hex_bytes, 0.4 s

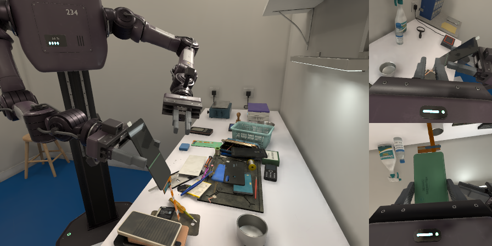R -89 207 411, 94 28 -22, 24 -5 97, 72. L -12 179 484, 0 40 -92, -98 -19 -8, 19. Camera 1214, -1 32 95, 100 3 0

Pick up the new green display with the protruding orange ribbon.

7C37BD7E77D4839C9F8016FE84882E672816A3DD2E
